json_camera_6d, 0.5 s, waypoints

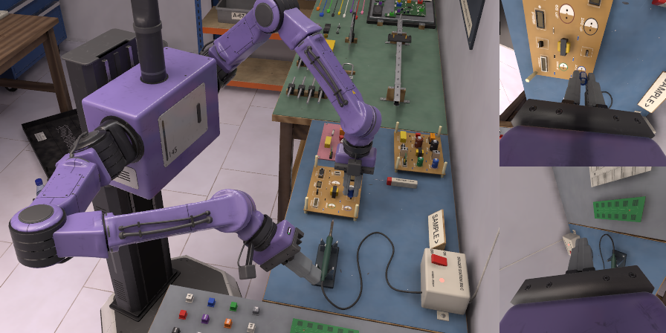R 123 210 1041, 75 61 24, -62 52 58, 0. L 259 58 1371, 1 80 61, 97 13 -19, 14. Base. Camera 1748, -1 -80 -60
{"right": {"position": [0.123, 0.210, 1.041], "rotation": [-0.232, 0.588, -0.774, -0.619, 0.525, 0.584], "gripper": 0.000}, "left": {"position": [0.259, 0.058, 1.371], "rotation": [0.233, -0.590, 0.773, 0.973, 0.134, -0.190], "gripper": 0.014}, "base": [0.000, 0.000, 0.000]}

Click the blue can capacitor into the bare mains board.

{"right": {"position": [0.124, 0.210, 1.041], "rotation": [-0.234, 0.588, -0.774, -0.618, 0.525, 0.585], "gripper": 0.000}, "left": {"position": [0.257, 0.081, 1.381], "rotation": [0.233, -0.586, 0.776, 0.972, 0.132, -0.192], "gripper": 0.000}, "base": [0.000, 0.000, 0.000]}
